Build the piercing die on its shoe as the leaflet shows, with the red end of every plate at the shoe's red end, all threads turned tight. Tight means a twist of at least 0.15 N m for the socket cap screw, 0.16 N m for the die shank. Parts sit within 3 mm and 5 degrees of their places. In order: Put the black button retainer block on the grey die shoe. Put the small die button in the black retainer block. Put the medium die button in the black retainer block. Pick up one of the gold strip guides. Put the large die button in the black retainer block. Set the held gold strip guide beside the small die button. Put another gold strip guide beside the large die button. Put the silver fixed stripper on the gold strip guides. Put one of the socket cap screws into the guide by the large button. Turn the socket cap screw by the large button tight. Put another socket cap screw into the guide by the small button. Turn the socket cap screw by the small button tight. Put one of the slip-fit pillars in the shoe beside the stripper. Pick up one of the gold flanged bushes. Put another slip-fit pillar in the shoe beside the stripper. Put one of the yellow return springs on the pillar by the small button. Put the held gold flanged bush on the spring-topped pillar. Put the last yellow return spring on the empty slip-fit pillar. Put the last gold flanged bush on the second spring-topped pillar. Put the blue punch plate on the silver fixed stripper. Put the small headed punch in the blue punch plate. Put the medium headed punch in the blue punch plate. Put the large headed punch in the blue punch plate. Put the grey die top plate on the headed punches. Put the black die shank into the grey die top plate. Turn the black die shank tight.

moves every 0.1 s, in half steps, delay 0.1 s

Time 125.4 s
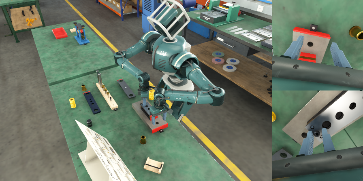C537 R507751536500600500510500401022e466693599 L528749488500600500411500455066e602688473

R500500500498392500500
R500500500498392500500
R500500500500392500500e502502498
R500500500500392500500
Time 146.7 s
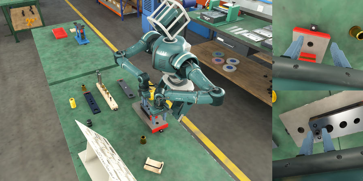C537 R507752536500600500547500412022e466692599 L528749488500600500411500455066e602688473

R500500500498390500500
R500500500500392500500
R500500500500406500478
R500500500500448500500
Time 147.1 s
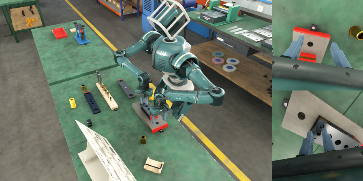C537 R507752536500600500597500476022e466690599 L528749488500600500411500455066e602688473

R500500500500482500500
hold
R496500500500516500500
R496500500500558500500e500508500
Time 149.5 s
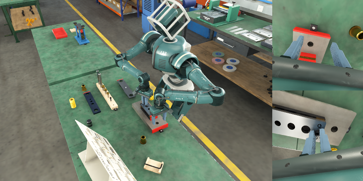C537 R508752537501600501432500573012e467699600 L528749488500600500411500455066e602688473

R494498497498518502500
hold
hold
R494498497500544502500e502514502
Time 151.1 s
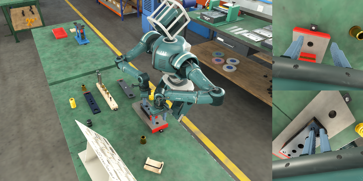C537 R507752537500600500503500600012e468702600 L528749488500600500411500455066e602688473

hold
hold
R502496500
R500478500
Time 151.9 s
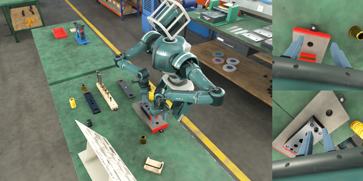C537 R506743539500600500504500600023e465698601 L528749488500600500411500455066e602688473

R473448609e444442586 L485468514500488500500
R470462620500500500500e446454602 L461470534500470500500
R466470626 L437480554500450500500
R466474628 L419494570500436500500
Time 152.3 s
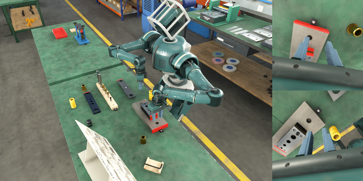C537 R501731561500600499504501600023e454686619 L524743492499600500417500445035e597689472

R468476626 L407504580500428500500
R468478624 L404510586500422500500
R471480615 L406510584500422500500e365520519
R479484589 L406510584500424502500e374518531
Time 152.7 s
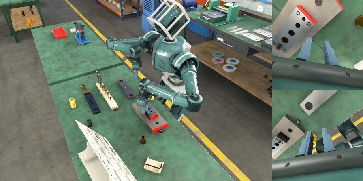C537 R493725589500600499504501600023e448684647 L504744509500600500456500410029e568695470

R486490562 L404510586500422502500e378518542
R493496531 L404512584502422502500e385516554
R497498510 L404510584502422502500
L404510584500424502500
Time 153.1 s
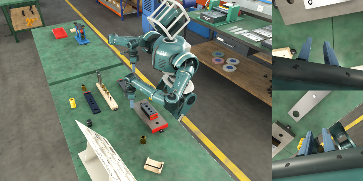C537 R490723603500600499504501600023e450684665 L481746530500600500521500402029e534700483

L404510584500424502500
L404510584502424502500
L406510582502424502500
L413510577500430502500
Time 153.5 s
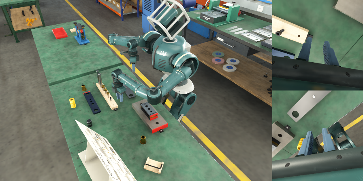C537 R490723603500600500504500600023e450684664 L459749549500600500571500430029e514702504

L422508568500438502500e447494592
L441506550500454502500e465488570
L463504530500470502500
L481502512500484502500
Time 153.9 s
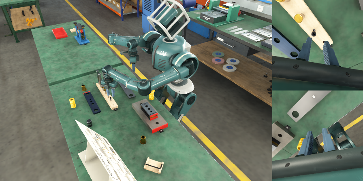C537 R490723603500600500504500600023e450684664 L445750562500600500593499464029e505700520

hold
hold
L500500500
L500504500
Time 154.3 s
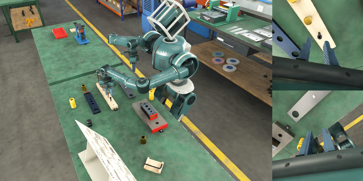C537 R490723603500600500504500600023e450684664 L443750563500600500595500469029e505700521

L504518502502500500500
L508532501
L506538499
L502534500500500500471
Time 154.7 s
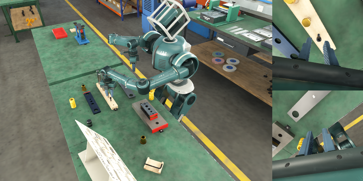C537 R490723603500600500504500600023e450684665 L444754564500600501595500469029e506703521

L502522500
hold
hold
hold
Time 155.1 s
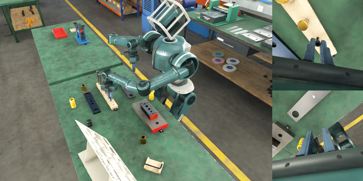C537 R490723603500600500504500600023e450684665 L444759563500600501595500468012e507705521

hold
L500496500
L500478500
L504456498
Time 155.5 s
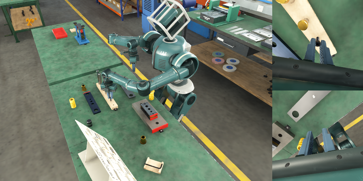C537 R490723603500600500504500600023e450684665 L445758563500600501595500469012e507705521

L521442486500496500500
L541436470500492498500
L569448449500486498500e537488422
R496500500500500500513 L592464437500482500500e557492402
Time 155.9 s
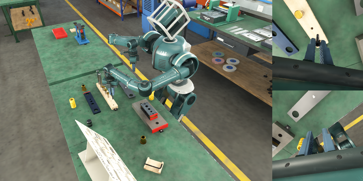C537 R490723603500600500504500600023e450684665 L451745559500600501596500473012e508701514

R480498500500502500500 L604474429500480498500e570482397
R460496504500506500500 L607478425500478498500e581484402
R430494507500508500500 L607480425500478498500e588482411
R402494508500510502500 L609480427500480498500e596470418
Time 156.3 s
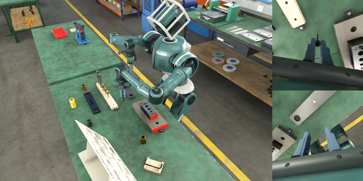C537 R484722604501600500507500600036e450684668 L474739543499600501599501488012e523698492

R386492509500514502500e517490553 L609480427500480496500e607472425
R383492512500514500500e516482543 L607480427500478496500
R380490510500514502500 L607480427500478498500
R378490510500514502500 L605482427500480498500
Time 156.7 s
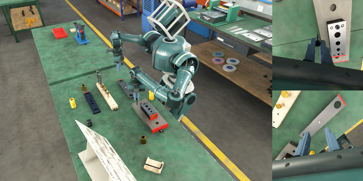C537 R459721606501600500517500599036e454683679 L497734527500600500600500504012e547693476

R378492510500514502500 L600492432502480498500
R381496512500514502500 L590506439502482498500
R391504511500512502500 L562522458500488498500
R406516507500510502500 L530530479
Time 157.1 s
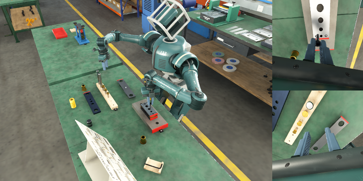C537 R432719609500600500527500596036e454683679 L518734513500600501598500518012e576691469

R436528504500508502500 L509522493500498500500
R468534501 L502508498
R490522499
hold
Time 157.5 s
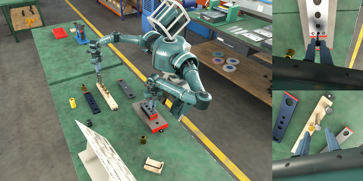C537 R421725610500600500532500595036e453685676 L520738511500600501598500520012e583691469

hold
L500510502
L502518504498500498500
L502520502
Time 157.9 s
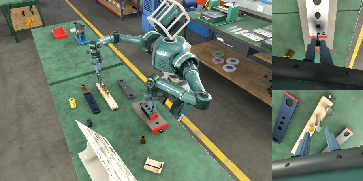C537 R421725610499600500531500595036e453685676 L521740511500600500598500520012e582692469

L500514500
L500506500
L500502500
hold
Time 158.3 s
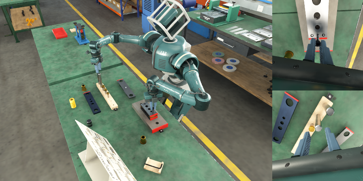C537 R421725610499600500531500595036e453685676 L521742511501600500598499520012e582693470

hold
L500516500
L500532500500500502500
L500538500
L500536500
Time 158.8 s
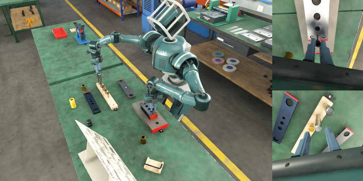C537 R421725610499600500531500595036e453685676 L521746511500600500598500520012e583694470

L498528500
L498520500500508500500
L500508500500548500500
L498504500500592500500e498496500
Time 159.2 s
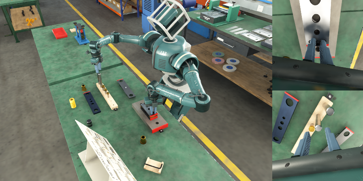C537 R421725610499600500531500595036e453685676 L521751511500600500598500517012e584695470

L498504500500612500500
L498504500500616500500
L498504500500618500500
L498504500500618500500e496494500
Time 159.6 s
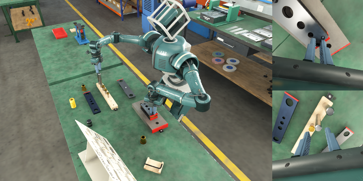C537 R421725610499600500531500595036e453685676 L521751511500600500576500435012e584695470

L498504500500618500500
L498504500500618500500
L498504500500618500500
L500504500498618500500
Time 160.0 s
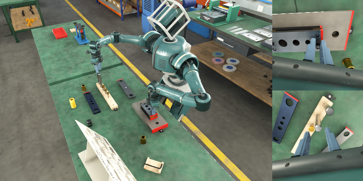C537 R421725610499600500531500595036e453686676 L521752511500600500508500400012e584694470

L500504498498618500500
L500504498500616498500e500492498
L500504498500616498500
L498504498500618500500
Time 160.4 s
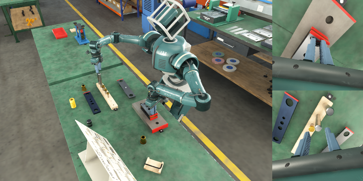C537 R421725610499600500531500595036e453685676 L521752511500600500428500431012e584693470

L498504498500618500500
L498504498498616500500
L498504498498616500500
L498504498500616500500
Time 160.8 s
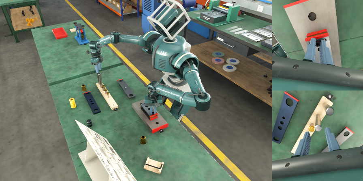C537 R421725610499600500531500595036e453685676 L521752511500600500401500513012e583693470

L498504498500616500500e498496500
L498504498500618500500
L498504498500618500500
L496504498500616500500
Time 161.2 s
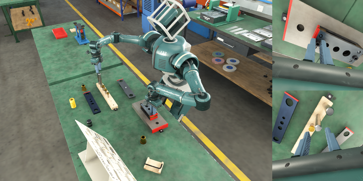C537 R421725610499600500531500595036e453685676 L521752511500600500457500590012e583693470

L496504498500618500500
L496504498500610500500e498492498
L496504498500568502500
L496504498500524502500
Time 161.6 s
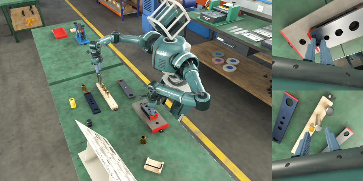C537 R421725610499600500531500595036e453686676 L521752511501600500531500595012e583692469

hold
hold
L500500500500500500500
hold
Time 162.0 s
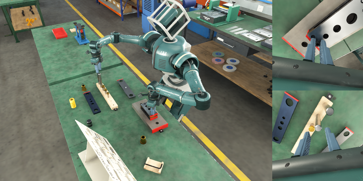C537 R421725610499600500531500595036e453686676 L521752511500600500541500591012e583692469

hold
hold
L498500500500500500510
hold
hold
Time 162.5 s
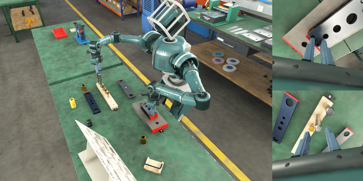C537 R421725610499600500531500595036e453686676 L521752511500600500541500591020e583692469

hold
L500500500500496500500
L500502498500462500500
L500502498500418500500
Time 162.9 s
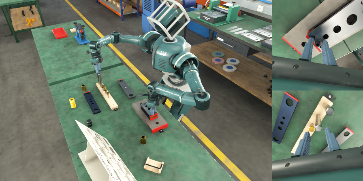C537 R421725610499600500531500595036e453686676 L521752511500600500529500596022e583692469

L500502500500396500500
L498502500500392500500
L498500500500390502500
L500500500500390500500
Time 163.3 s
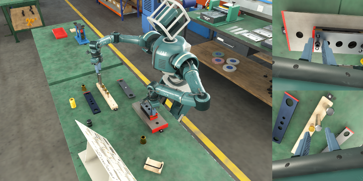C537 R421725610499600500531500595036e453686676 L520752511500600500460500592022e583693470

L500500500500392500500e498498500
L500500500500390500500
L500500500500390500500
L500500500500392500500
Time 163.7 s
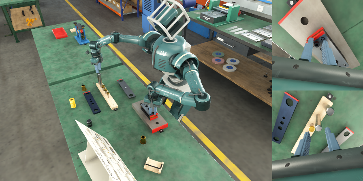C537 R421725610499600500531500595036e453685676 L521752511500600500405500532022e583693470

L500500500500390500500
L500500500500390500500e498498500
L500500500500390500500
L500500500500392500500
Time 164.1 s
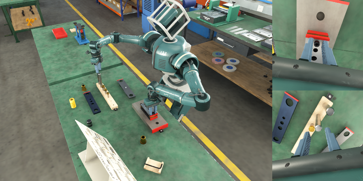C537 R421725610499600500531500595036e453686676 L521752511500600500418500442022e583693470

L500500500500390500500
L500500500500390500500
L500500500500390500500
L500500500500390500500e498498500
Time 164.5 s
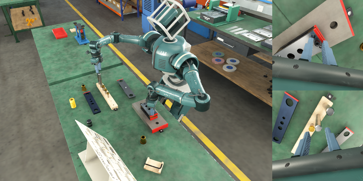C537 R421725610499600500531500595036e453685676 L521752511500600500478500403022e583694470

L500500500500390502500
L500500500500392502500
L500500500500390500500
L500500500500390500500
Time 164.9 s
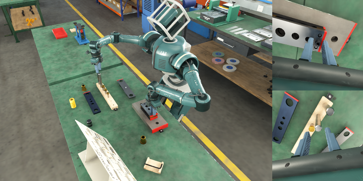C537 R421725610499600500531500595036e453686676 L521752511500600500566500425022e583695470

L500500500500390500500
L500500500500390500500e502496498
L500500500500390500500
L500500500500394502478
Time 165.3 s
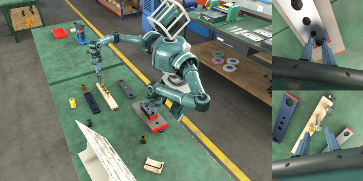C537 R421725610499600500531500595036e453685676 L521752511500600500599500488022e583695470

L500502500500428502500
L500500500500472500500
hold
L496500500500504500500
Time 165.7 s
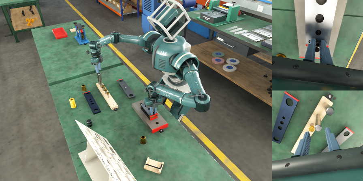C537 R421725610499600500531500595036e453685676 L521752511500600500595500531012e583695470

L496500500500538502500
L496500500500582502500
L496500500500606500500
L496500500500612500500
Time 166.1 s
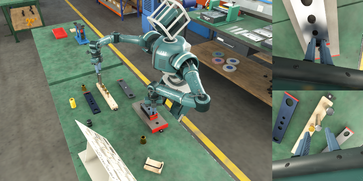C537 R421725610499600500531500595036e453685676 L521752511500600500600500491011e583695470

L498500500500610500500e502492498
L498500500500610500500
L498500500500612500500
L498500498500612500500
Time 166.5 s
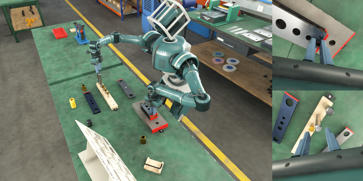C537 R421725610499600500531500595036e453685676 L521752511500600500551500414011e583694470

L498500498500610500500
L498500498500608500500
L498500498500608500500e496494500
L498500498500608500500
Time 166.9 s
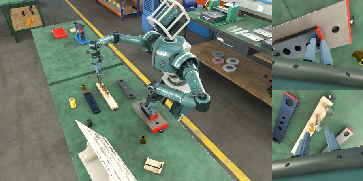C537 R421725610499600500531500595036e453685676 L521752511500600500480500402011e584694470

L498500498498610500500
L498500498498610500500
L498500498500608500500
L498500498500608500500
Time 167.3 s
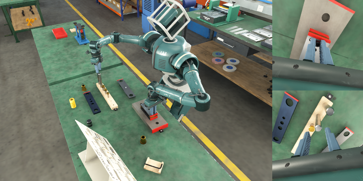C537 R421725610499600500531500595036e453686676 L521752512500600500414500449011e583694470

L498500498500610500500e500490498
L498500496500610500500
L498500496498610500500
L496500496498608500500
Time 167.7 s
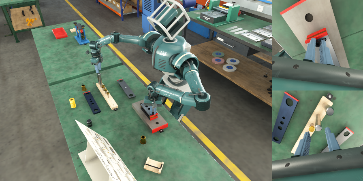C537 R421725610499600500531500595036e453686676 L521752512500600500408500540012e583693470

L496500496500608500500
L496500498500610502500
L496500498500610502500
L496500498500608502500
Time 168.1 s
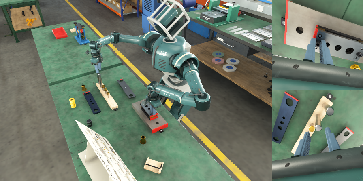C537 R421725610499600500531500595036e453686676 L521752511501600500458500591012e583693470

L496500498500608502500e500492500
L496500498500606502500
L496500498500572502500
L496500498500528502500
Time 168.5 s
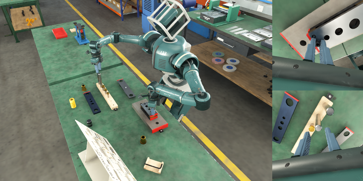C537 R421725610499600500531500595036e453685676 L521752511500600500538500593011e583692470

hold
hold
L500500500500500500500
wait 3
L500500500500500500510
